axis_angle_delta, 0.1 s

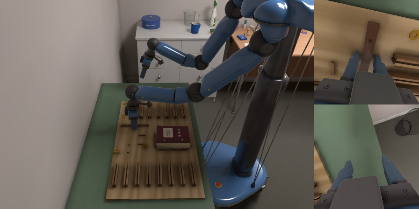R 592 -288 112, 31 -4 -95, -14 -99 0, 70. L 633 120 26, 0 0 -100, 0 -100 0, 36. Base. Camera 525 1143 973, -1 -79 -62, -100 2 0

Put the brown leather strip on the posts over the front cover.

right position: 0.0 0.0 0.0
left position: 0.0 0.1 -0.3; rotation: 0.44 0.84 0.33 0.1; gripper: 0.0
base: 0.0 0.0 0.0
